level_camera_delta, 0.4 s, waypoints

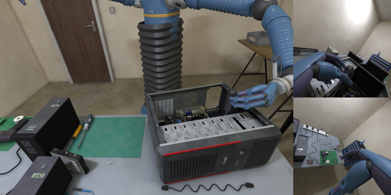R -557 -29 949, 0 100 0, -76 0 -65, 116, tips 15 -27 139, 23 111 142, 6 111 142, -11 112 137. L 295 357 495, -90 31 30, 33 5 94, 28, tips 15 -19 145, 24 -62 141, 6 -62 142, -10 -36 58. Camera 598, -5 55 83, 100 9 0

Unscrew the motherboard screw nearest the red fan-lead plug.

R500501499 L499501498500500500485t502481500i498510496m500510496r500500500
